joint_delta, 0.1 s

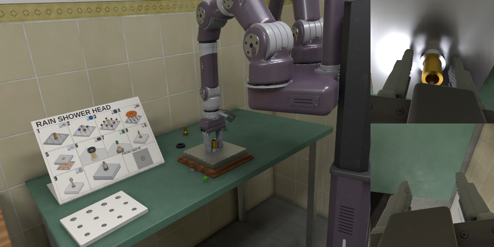R joints 46 13 24 109 0 33 -53, 295 -436 288, 1 -1 -100, 11 -99 1, 64. L joints -24 37 51 89 -2 3 12, 337 65 60, 0 0 -100, -25 -97 0, 52. Torso joints 854. Base. Camera -255 953 510, 60 -74 -31, -79 -61 -10

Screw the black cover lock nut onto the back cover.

R414508525516499452536500 L500469497525502509498500 B500500500
